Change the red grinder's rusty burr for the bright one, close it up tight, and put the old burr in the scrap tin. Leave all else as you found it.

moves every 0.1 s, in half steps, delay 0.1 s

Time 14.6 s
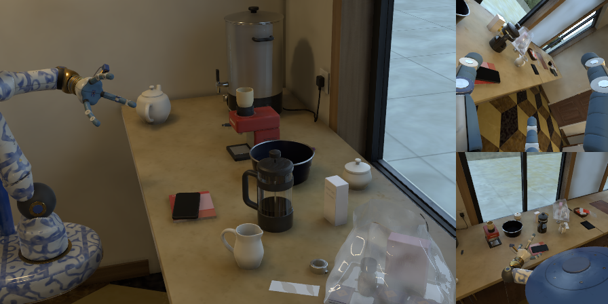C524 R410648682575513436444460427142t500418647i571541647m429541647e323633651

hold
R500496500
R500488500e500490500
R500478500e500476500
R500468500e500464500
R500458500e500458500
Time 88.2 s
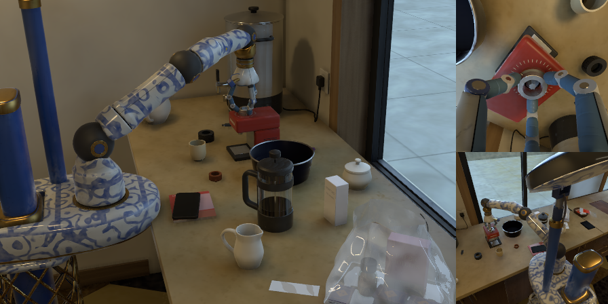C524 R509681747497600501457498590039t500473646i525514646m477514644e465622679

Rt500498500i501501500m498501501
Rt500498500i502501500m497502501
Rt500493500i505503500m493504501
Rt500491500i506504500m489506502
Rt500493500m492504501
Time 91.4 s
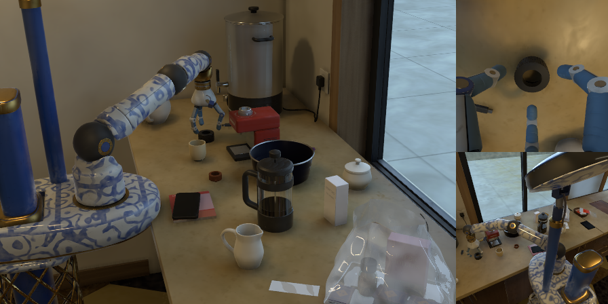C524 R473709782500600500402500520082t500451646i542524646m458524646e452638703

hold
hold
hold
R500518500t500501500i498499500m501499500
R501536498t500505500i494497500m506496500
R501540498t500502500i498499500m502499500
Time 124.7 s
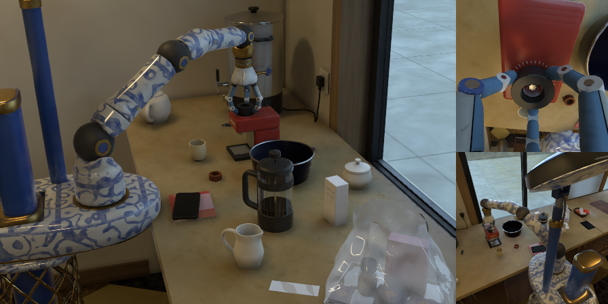C524 R509681747500600500484500401053t500467646i532511646m470520646e456616685

R497498497500508500500t500499500i501502500m499500500
Rt500499500i500503500m498500500
R498496499t500499500i500503500m497500500
Rt500495500i503505500m495502500
R500496500t500487500i508509500m490504500
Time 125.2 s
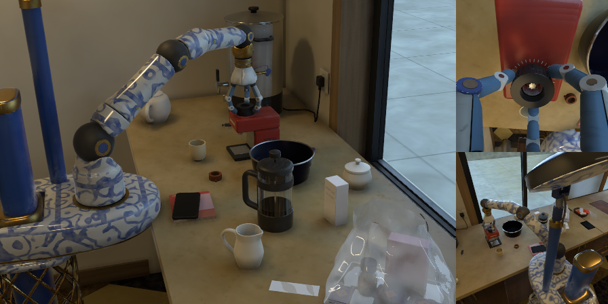C524 R509680747500600500480500402061t500463646i536514646m467521647e456615685

R500494500t500486500i508510501m490504500
R500482500500498500500t500491500
R496468499501498498500t500497500i502504500
R473458491510494490500
R449458484521488481500i500501500m499500500
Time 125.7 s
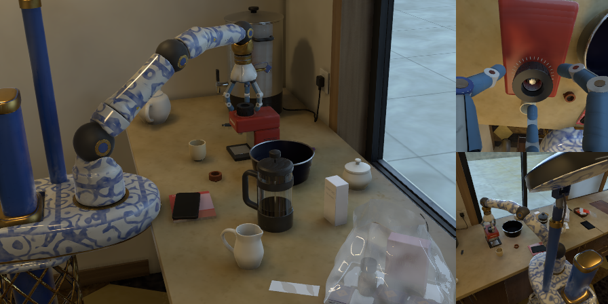C524 R507675747503600503482503402083t500450647i543524646m458525647e453610682

R426474474528482471500i500501500
R416494474532478467500
R407514469529470467500
R398530467524462470500
R404548469510458478500
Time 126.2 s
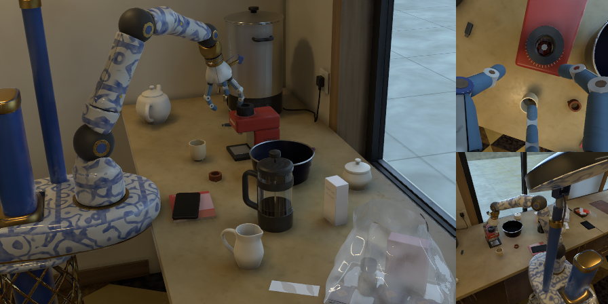C524 R488673742525592529506528404084t500450647i543525647m457525647e427584659

R413562474492456488500
R427576482476460501500
R443586488466468514500
R463584491465476518500e562532545
R480570497472484516500
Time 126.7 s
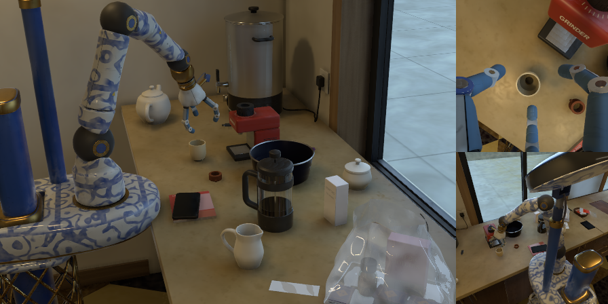C524 R468693736515597521541513410084t500450647i543525647m457525647e429585662

R491544498482492509500
R496518499
hold
hold
R500518500t500501500i499500500
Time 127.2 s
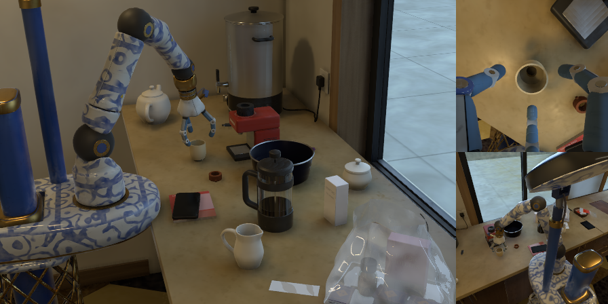C524 R466699735510598514544508411084t500450647i543525647m457525647e434588666

R502536501t500507499i491495499m509495499
R502544501t500502500i498499500m502499500
R502542501t500505500i494497500m506496500
R500536500t500500501i501501500m499500500
R499528502m499500500
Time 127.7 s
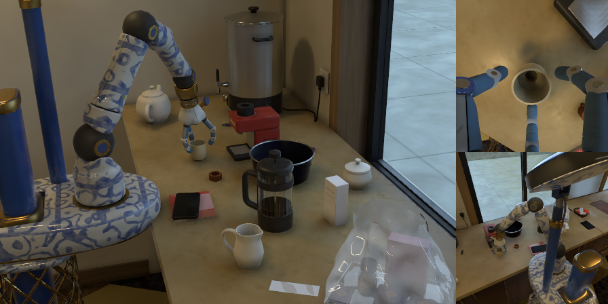C524 R467708736510599514544508411073t500455646i538522646m462522646e437592671

R500516500i502501500
hold
hold
hold
Rt500506499i495497500m505497500
Rt500512499i491494500m510495500
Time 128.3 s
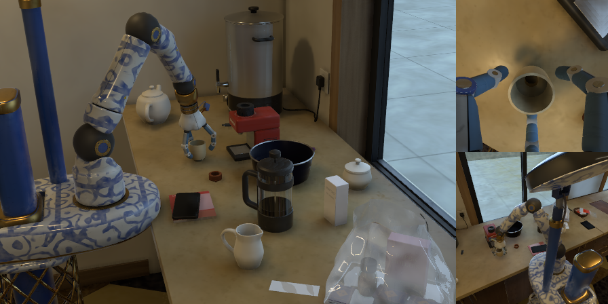C524 R467711736510598514544508411075t500454647i539523646m461522646e438593672

Rt500512500i490494500m510494500
Rt500512500i490494500m510494500
Rt500505500m504498500
Rt500502499i496498499m504497499
Rt500506497i491495496m509494496
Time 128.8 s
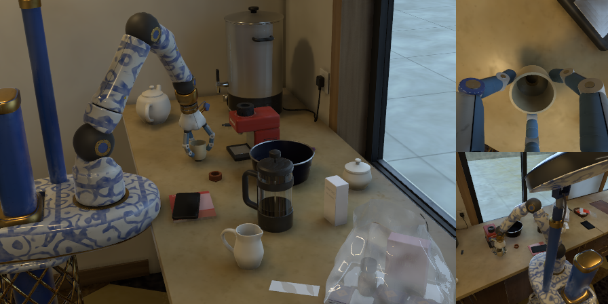C524 R467711736510598514544508411055t500465647i531518647m469518647e438593672

Rt500509496i488493495m513493495
hold
R500496500m512494496
R500490500t500509498
R500482500
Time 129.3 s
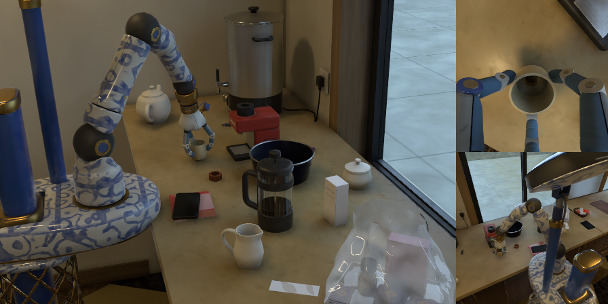C524 R467711736510598514544508411053t500466646i530517646m470517646e438592672

R500476500
R500470500
R500474500
R500486500
hold
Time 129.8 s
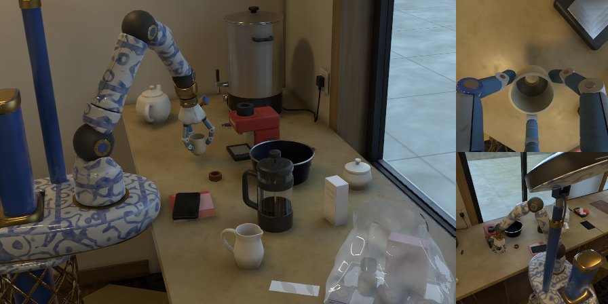C524 R467705736510598514544508411053t500466646i530517646m470517646e436590669

hold
hold
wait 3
R501476498505502497500
R504448498513502493500
R508422499523504485500
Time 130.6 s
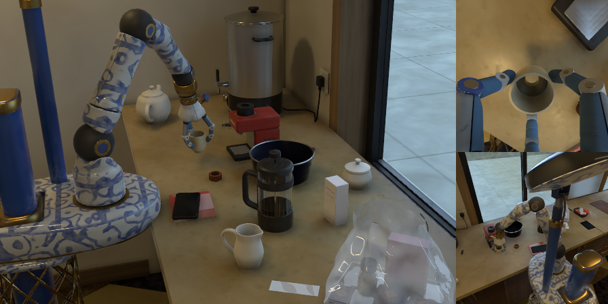C524 R467698736514597520543512411053t500466646i530517646m470517646e433588666

R517406501529506480500i490493497
R526400503530508478500
R536402506528510479500
R548408510521510484500
R561414513514512488500
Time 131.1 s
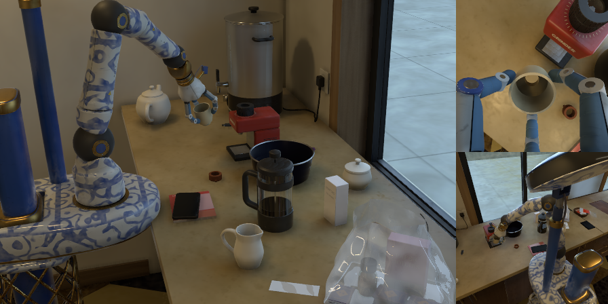C524 R476675738532586539540525412053t500466646i530517646m470517646e418580653

R576422517504512498500
R583434521493510505500e550514517
R594450524487510510500e579528533
R598468525483508515500e593542547
R585492522486506514500
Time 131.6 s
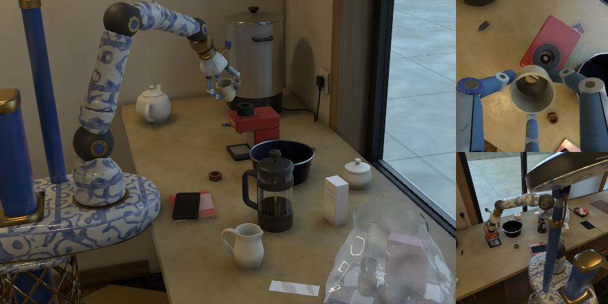C524 R498660743530590530531521407053t500466646i530517646m471517646e432586659

R564512516490504510500
R537522509493502505500
R513526503
R502518501i489493497m510493497
hold
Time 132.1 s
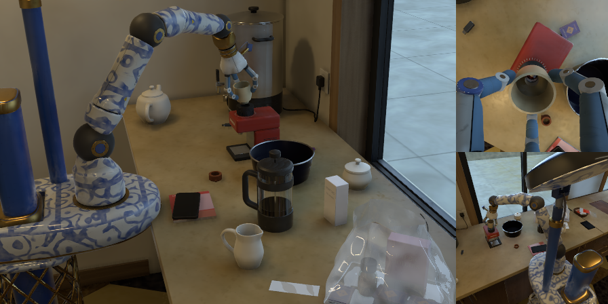C524 R507665745526593525528518406053t500466646i530517646m470517646e442592665

hold
hold
R502502501501500498500
R505508504
R503508503
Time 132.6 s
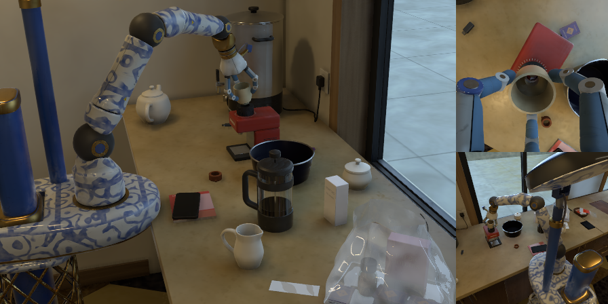C524 R508666746526593525528518406053t500466646i530517646m470517646e442592666

R502506501
R498504499
R498502496
R497500495
hold
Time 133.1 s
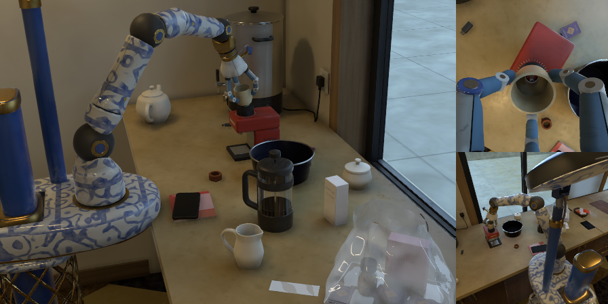C524 R507667745526593526528518406053t500466646i530517646m470517646e442592665

R497500497
hold
R500502500499500502500
R502502501495500503500
R503502503493500505500
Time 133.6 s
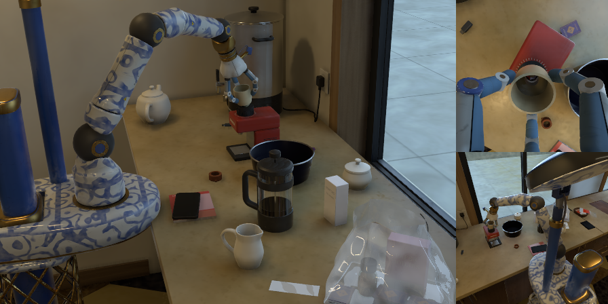C524 R507667745525594524528516405053t500465646i531517646m470517646e442592666

R502502504495500506500
R505502504494500508500
R506500505491500508500
hold
R500500503497500503500
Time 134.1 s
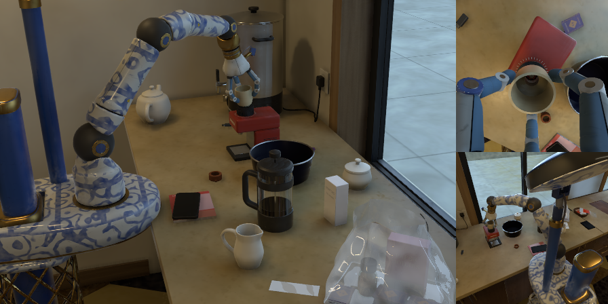C524 R508668746520596518527513405053t500466646i530517646m470517646e446597670

hold
R500498500500500500500
hold
hold
hold
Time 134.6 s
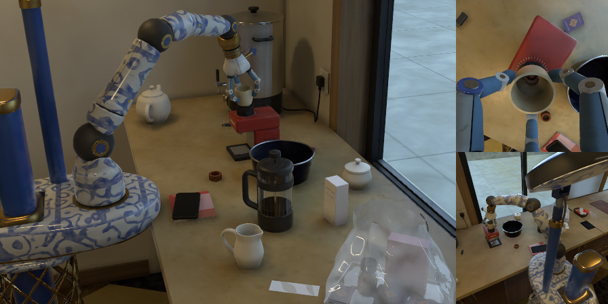C524 R508668746519596518527513405053t500466646i530517646m470517646e446597670

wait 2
R503500503493500505500
R506504505490500510500
R508510506490500510500
R505510504494500508500
R502504501496500505500
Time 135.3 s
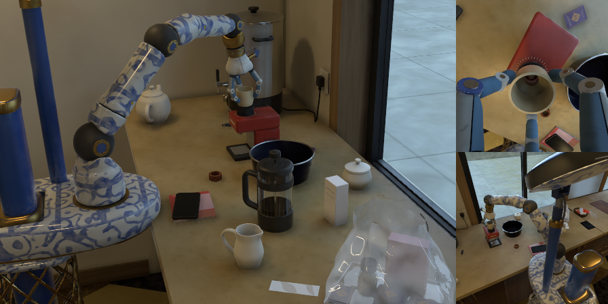C524 R509669747513599512527508404053t500466646i530517646m470517646e450603675

hold
hold
R500500500500502500500t500507498i492495497m508495497
Rt500502499i497498499m503498499
Rt500499500i501500500m499500500
Rt500499500i501501500m499501500
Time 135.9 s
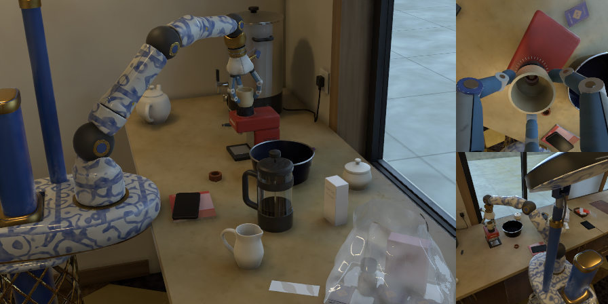C524 R509669747512599511526508404057t500463646i532518646m469518646e451603676

R500498500t500498500i502501500m499501500
Rt500498500i502501500m498501500
Rt500495500i505503500m495503500
R498496499t500490500i509505500m490506500
R498478499t500487500i511507500m488507500
R500458497
R496446492503498497500
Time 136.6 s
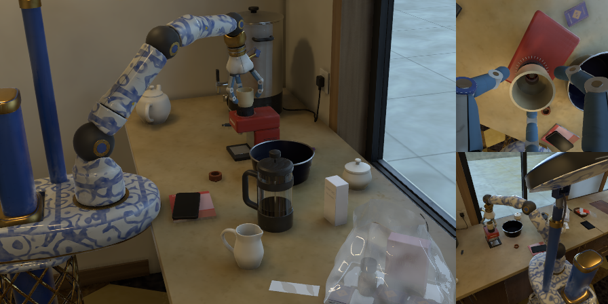C524 R509665747512599511526508404083t500450646i543524646m457525646e450603676

R489446481505498494500t500498500
R475470457511496486500
R463500434519496479500
R454530420520494475500
R451552417519494474500
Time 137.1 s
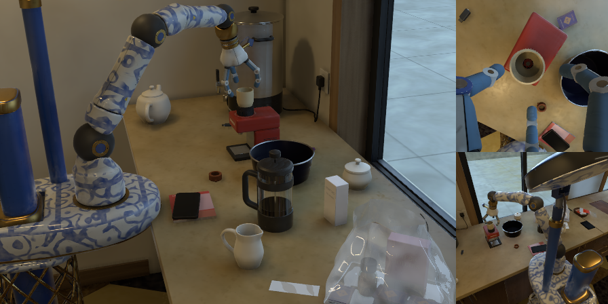C524 R504659737524595522530514406087t500448646i545526646m455526646e434586659

R453570418514492476500
R453578421509492482500
R456582424500490490500
R461584430490490500500
R464586433481490508500
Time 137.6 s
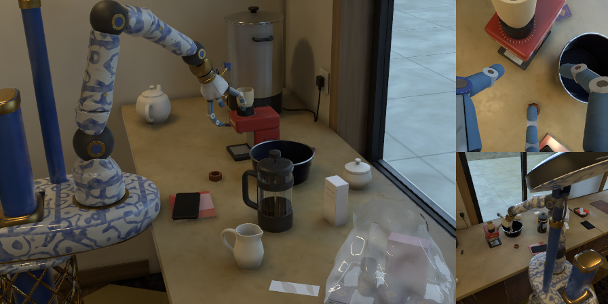C524 R492678717537587532539516410087t500448646i545526646m455526646e419579649

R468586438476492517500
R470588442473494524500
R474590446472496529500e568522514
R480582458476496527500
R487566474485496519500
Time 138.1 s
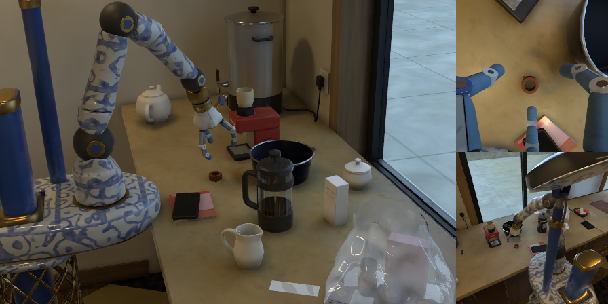C524 R483701701519597514543504410087t500448646i545526646m455526646e431583651

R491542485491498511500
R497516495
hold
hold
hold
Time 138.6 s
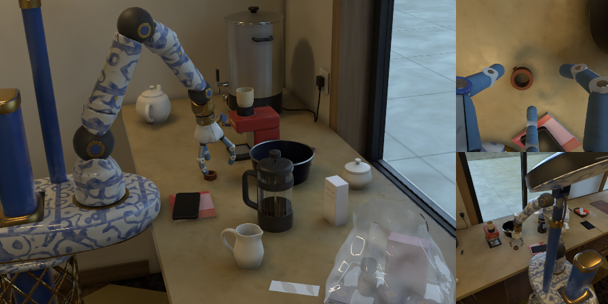C524 R481708698512599509544503410087t500448646i545526646m455526646e436586653

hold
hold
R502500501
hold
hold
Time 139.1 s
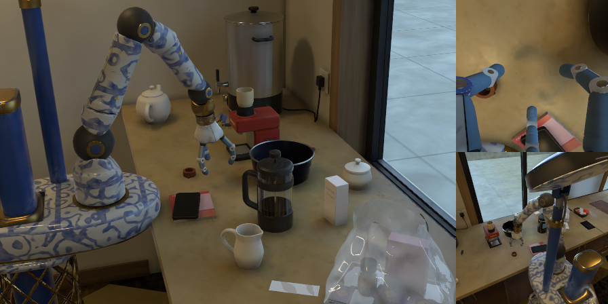C524 R482709698512599509544503410087t500448646i545526646m455526646e436586653

R497498500t500501500i499500500m501500500
R486486504500498500500t500506500i494497500m506497500
R474472510500492500500t500512500i490494500m510494500
R451472517500484500500t500502500i498498500m502499500
R430482523500480500500t500505499i493496499m507496499
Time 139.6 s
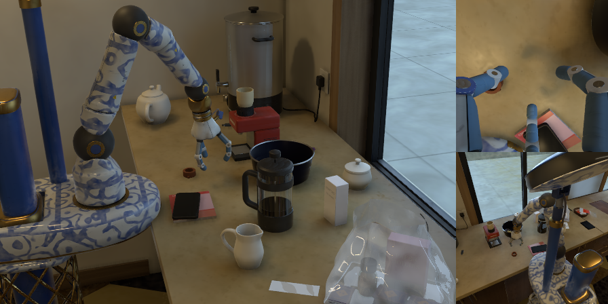C524 R476704700511599510550503413072t500456646i538522646m462522646e431583652

R423498528500478500500t500503500i497498500m503498500
R427514526499478502500i496498500m504498500
R445526520499484502500t500501500
R469528513500490500500t500505499i493496499m507496499
R486518504t500501500i499500500m501499500
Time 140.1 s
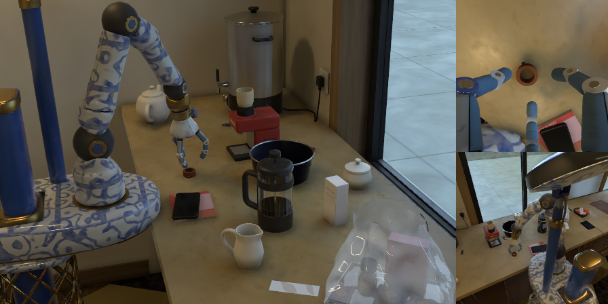C524 R460708706510599511563502422062t500460646i533519646m467519646e427582655

R496506502t500505500i495497499m505497499
R500500500t500499501i502501501m498501501
hold
R500502500t500500501i502501501m499501501
R502520501t500501500
R503538500
